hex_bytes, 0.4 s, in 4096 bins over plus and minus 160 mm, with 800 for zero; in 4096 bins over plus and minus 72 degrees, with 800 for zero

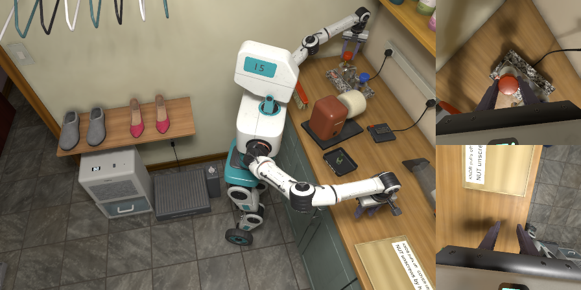R 547 1202 521, 0 100 0, -99 0 -17, 47. L 709 1146 1483, -1 100 -1, 93 0 -38, 51. Base. Camera 1310, -4 80 60, 100 5 0

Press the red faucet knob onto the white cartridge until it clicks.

800800800800800800A24809807837800800800AD5800800800
